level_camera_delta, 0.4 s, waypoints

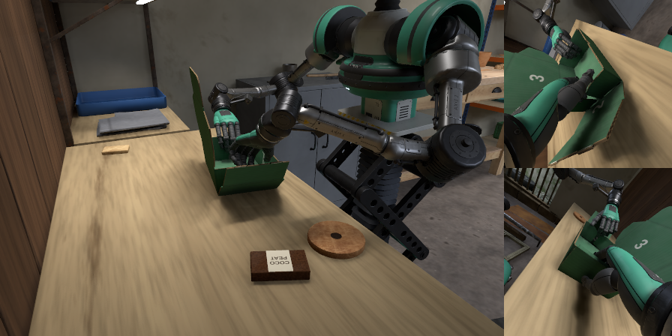R -59 370 994, 10 93 -34, 25 -36 -90, 11, tips 16 42 122, 21 68 124, 5 69 124, -12 69 121, -27 73 109. L -7 344 728, -29 95 -8, 29 1 -96, 0, tips 64 -96 80, 22 -72 101, 5 -75 107, -12 -70 101, -31 -62 87. Base. Camera 1241, 0 40 92, 100 1 0

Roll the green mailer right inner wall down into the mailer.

R501501497510500503501t500499500i500501500m500501500r500501500l500501500 L500502500500500500500t500500500i501499501m499500500r500500500l500500499 B500500500
